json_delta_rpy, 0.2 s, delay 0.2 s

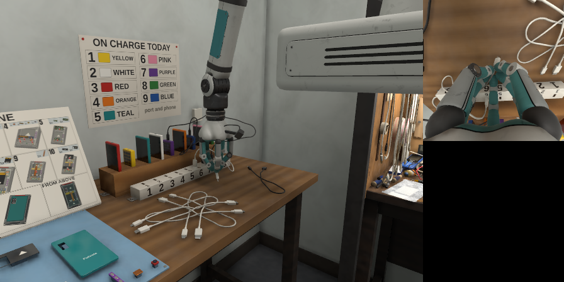R 533 -86 70, 0 0 -100, 85 53 0, 7, tips 0 -11 146, 16 -5 149, 8 10 147, -7 9 147, -12 -4 149. Base. Camera -31 560 354, 65 -72 -23, -74 -67 -1

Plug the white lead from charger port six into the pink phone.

{"arm": {"grip": 0.04}}
